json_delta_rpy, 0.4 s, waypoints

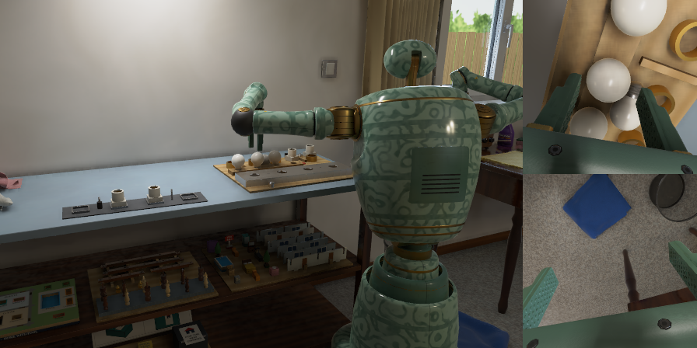R 455 -368 176, 0 0 -100, 99 17 0, 110. L 460 478 114, 0 -1 -100, 91 42 0, 56. Base. Camera -1317 689 522, 95 -13 -28, -13 -99 1

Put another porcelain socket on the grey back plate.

{"right": {"position": {"x": 0.2, "y": -0.1, "z": -0.2}, "rotation": {"roll": 0.1, "pitch": 0.0, "yaw": 0.0}}, "left": {"position": {"x": 99.0, "y": -109.7, "z": -1.2}, "rotation": {"roll": -0.2, "pitch": -0.4, "yaw": -6.8}}}
